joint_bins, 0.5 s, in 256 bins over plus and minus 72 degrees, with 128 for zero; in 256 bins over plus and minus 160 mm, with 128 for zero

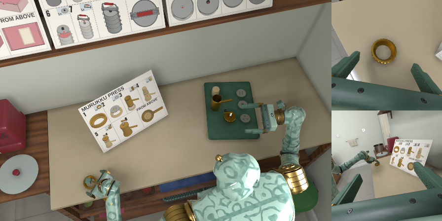R joints 37 29 22 138 -105 99 -41, 392 -183 334, 33 94 -7, 94 -33 3, 110. L joints -8 53 27 123 61 -100 -98, 439 552 59, 51 42 -75, 67 -74 5, 110. Torso joints 246. Base. Camera -80 314 1467, 48 -14 -86, -33 -94 -3

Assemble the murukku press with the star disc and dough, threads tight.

128 128 128 128 128 128 128 255 128 128 127 128 131 124 127 255 128 128 128 128
